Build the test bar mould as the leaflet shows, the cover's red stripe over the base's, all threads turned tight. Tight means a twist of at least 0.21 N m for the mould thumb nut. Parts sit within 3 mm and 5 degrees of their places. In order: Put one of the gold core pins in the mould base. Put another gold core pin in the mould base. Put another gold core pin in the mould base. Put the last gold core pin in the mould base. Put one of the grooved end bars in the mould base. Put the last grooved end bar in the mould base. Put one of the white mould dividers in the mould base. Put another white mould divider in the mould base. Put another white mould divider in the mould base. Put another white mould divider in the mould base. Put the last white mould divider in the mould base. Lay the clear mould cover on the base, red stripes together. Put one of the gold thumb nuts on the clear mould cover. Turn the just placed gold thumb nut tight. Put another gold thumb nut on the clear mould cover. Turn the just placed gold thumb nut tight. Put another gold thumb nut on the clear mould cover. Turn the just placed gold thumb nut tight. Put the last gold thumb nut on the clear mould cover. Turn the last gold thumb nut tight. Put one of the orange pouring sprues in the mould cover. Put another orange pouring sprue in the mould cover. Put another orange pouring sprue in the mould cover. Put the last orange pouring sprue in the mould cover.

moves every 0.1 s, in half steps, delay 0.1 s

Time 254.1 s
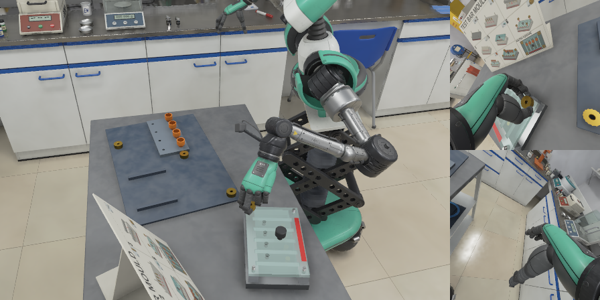C538 R512662667500600500400500502096t515488623i521606624m504606625r487607622l472604602e586662716 L524693435501600500550500587020t515470624i524435625m506434625r491459558l481464558e614676469

L501510503
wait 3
Lt500490498i499504499m500505498l500500501
Lt500497500i500501500m500502500
Lt500501500i500499500m500499500l501500500
Li500499500m500499500l501500500
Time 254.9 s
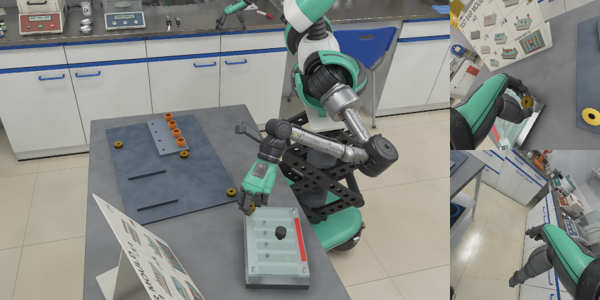C538 R512662667500600500400500502096t515488623i521606624m504606625r487607622l472604602e586662716 L524695435501600500550500587024t515472624i524434625m506433626r491459558l481465558e614677469

Lt500502500i500498500m500498500
Lt500502500i500498500m500498500
Lt500506500i500494500m500495500r500500501l500499500
Lt500508500i500493500m500494500r500502503
Lt500506500r500501506l499497501
Ll499498502
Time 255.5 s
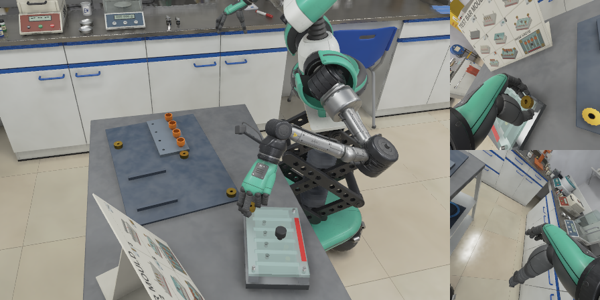C538 R512662667500600500400500502096t515488623i521606624m504606625r487607622l472604602e586662716 L524695435501600500550500587037t515479624i524427625m506427626r491460560l480464558e615677469

Ll499498501
Lr499500502
hold
Lr500500502
Lr500499501
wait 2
